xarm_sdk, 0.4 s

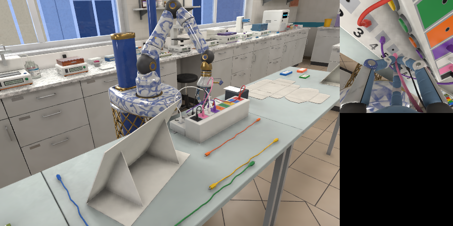R 304 202 107, 7 -17 -98, 41 -90 18, 3, tips 0 -11 146, 7 6 147, -7 6 147. Base. Camera 1073 -686 593, -70 58 -42, 65 76 -4
arm.set_servo_cartesian([304.2, 201.8, 107.1, 169.5, 0.4, 24.3])
arm.set_gripper_position(21)
arm.move_thumb(0.0, -10.8, 145.9)
arm.move_index(6.8, 5.8, 146.8)
arm.move_middle(-7.4, 6.0, 146.6)
base.move(0.0, 0.0, 0.0)

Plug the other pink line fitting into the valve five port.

arm.set_servo_cartesian([304.2, 201.9, 107.5, 169.5, 0.4, 24.3])
arm.set_gripper_position(9)
arm.move_thumb(0.0, -13.8, 147.8)
arm.move_index(6.8, 0.4, 145.9)
arm.move_middle(-5.7, -1.0, 145.8)
base.move(0.0, 0.1, 0.0)
